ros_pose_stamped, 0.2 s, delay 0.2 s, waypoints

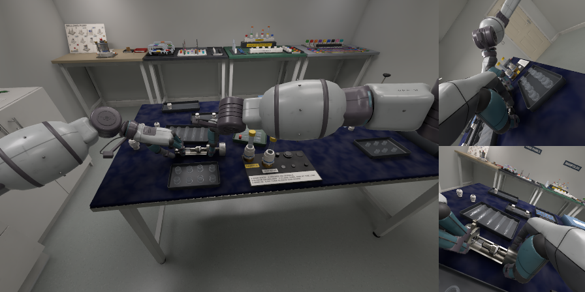R 790 20 39, 0 20 -98, 100 3 0, 24, tips 22 27 153, 22 87 154, 9 56 78. L 752 155 40, 25 -35 -90, 4 94 -35, 11, tips 21 -35 153, 23 -81 155, 9 -53 87. Base. Head -1 40. Camera 258 -2 495, 76 -2 -65, -2 -100 0
right_pose: {position: {x: 0.7900, y: 0.0199, z: 0.0386}, orientation: {x: -0.694, y: -0.713, z: -0.072, w: 0.071}}
right_gripper: {position: 0.0239}
right_thumb: {thumb_x: 0.0215, thumb_y: 0.0273, thumb_z: 0.1529}
right_index: {index_x: 0.0223, index_y: 0.0871, index_z: 0.1544}
right_middle: {middle_x: 0.0087, middle_y: 0.0562, middle_z: 0.0783}
left_pose: {position: {x: 0.7521, y: 0.1546, z: 0.0396}, orientation: {x: -0.005, y: 0.975, z: -0.179, w: 0.129}}
left_gripper: {position: 0.0115}
left_thumb: {thumb_x: 0.0213, thumb_y: -0.0352, thumb_z: 0.1528}
left_index: {index_x: 0.0231, index_y: -0.0811, index_z: 0.1547}
left_middle: {middle_x: 0.0089, middle_y: -0.0531, middle_z: 0.0868}
base: {forward: 0.0000, left: 0.0000, turn_left: 0.000}
head: {pan: -0.023, tilt: 0.703}

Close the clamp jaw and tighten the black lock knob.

right_pose: {position: {x: 0.7894, y: 0.0198, z: 0.0384}, orientation: {x: -0.695, y: -0.712, z: -0.070, w: 0.073}}
right_gripper: {position: 0.0082}
right_thumb: {thumb_x: 0.0250, thumb_y: 0.0593, thumb_z: 0.1438}
right_index: {index_x: 0.0276, index_y: 0.0551, index_z: 0.1443}
right_middle: {middle_x: 0.0088, middle_y: 0.0563, middle_z: 0.0782}
left_pose: {position: {x: 0.7525, y: 0.1544, z: 0.0408}, orientation: {x: 0.010, y: 0.990, z: -0.063, w: 0.127}}
left_gripper: {position: 0.0119}
left_thumb: {thumb_x: 0.0214, thumb_y: -0.0349, thumb_z: 0.1536}
left_index: {index_x: 0.0229, index_y: -0.0805, index_z: 0.1547}
left_middle: {middle_x: 0.0089, middle_y: -0.0543, middle_z: 0.0919}
base: {forward: -0.0002, left: -0.0001, turn_left: 0.000}
head: {pan: -0.026, tilt: 0.704}
